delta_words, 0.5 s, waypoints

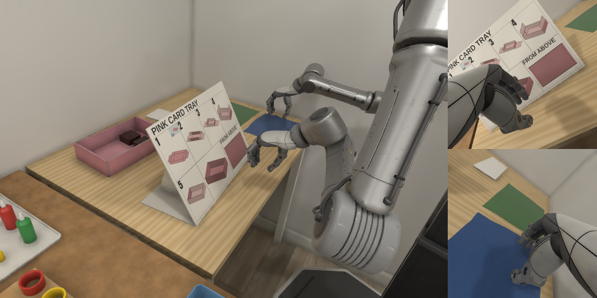R 283 564 1200, -1 100 1, -81 -2 58, 51, tips 13 18 134, 25 85 135, 7 85 135, -11 85 131. L 158 508 726, -15 98 8, 87 17 -46, 30, tips 15 -28 134, 25 -74 136, 7 -74 135, -11 -75 132. Base. Camera 630, 4 54 84, 100 -7 0

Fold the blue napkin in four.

R right 5 down 23 near 19 ccw 1 open 34t497481499i500518500m500518500r500519500 L right 0 open 1t500500500i500500500r500500500 B500500500
